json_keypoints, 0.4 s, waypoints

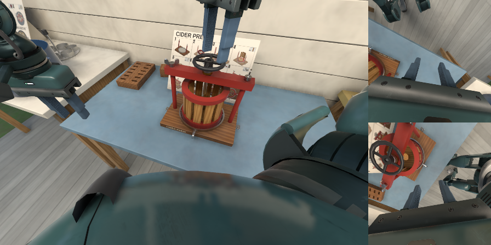R 331 -215 1101, 1 0 -100, -100 1 -1, 46. L 439 121 965, 0 0 -100, 49 87 0, 46. Base. Head -26 51. Camera 98 -33 1220, 57 -27 -77, -43 -90 0
{"right": {"points": [330.3, -214.6, 1221.1, 364.2, -214.9, 1101.3, 298.2, -214.5, 1100.8]}, "left": {"points": [438.5, 121.8, 1085.4, 454.9, 150.0, 965.3, 422.5, 92.5, 965.5]}, "base": [0.0, 0.0, 0.000], "head": [-0.449, 0.886]}

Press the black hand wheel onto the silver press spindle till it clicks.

{"right": {"points": [305.1, -198.2, 1222.7, 338.1, -198.0, 1102.8, 272.1, -197.5, 1102.7]}, "left": {"points": [438.3, 121.5, 1085.1, 454.8, 149.8, 965.0, 422.4, 92.2, 965.2]}}
